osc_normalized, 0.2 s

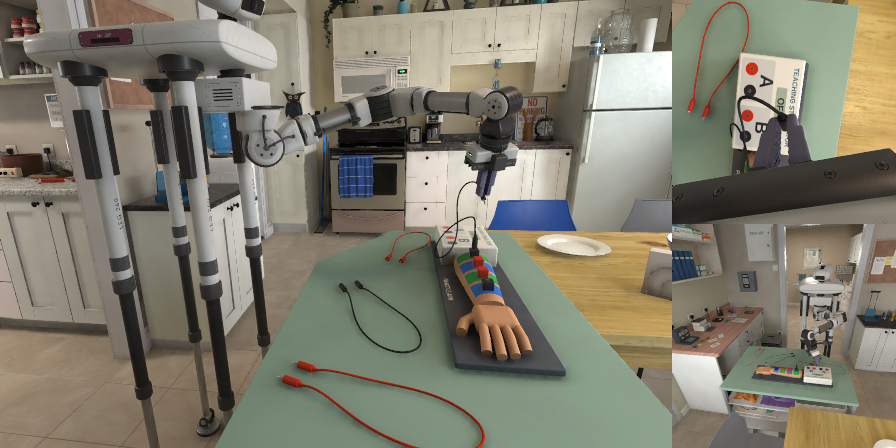R 829 -23 192, -6 32 -95, 94 33 5, 10. Base. Camera 625 -1049 392, -17 95 -27, 99 17 -3

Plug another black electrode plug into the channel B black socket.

[-0.087, -0.071, -0.005, 0.170, 0.033, -0.426, 1.00, 0.000, 0.000, 0.000]
